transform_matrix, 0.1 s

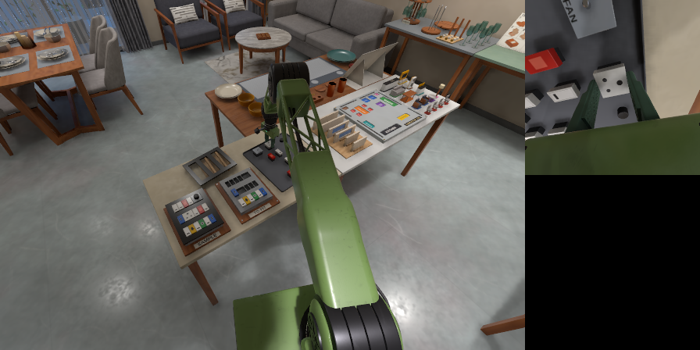R 1068 -58 28, 0 0 -100, 89 46 0, 44. Head -11 49. Camera 17 180 987, 65 -12 -75, -18 -98 0
matrix: -0.460 0.888 0.000 1.068 0.888 0.460 -0.004 -0.058 -0.003 -0.001 -1.000 0.028; gripper: 0.044
head: -0.184 0.854

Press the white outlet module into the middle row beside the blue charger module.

matrix: -0.461 0.888 0.001 1.065 0.888 0.461 -0.003 -0.057 -0.003 -0.001 -1.000 0.057; gripper: 0.037
head: -0.185 0.854
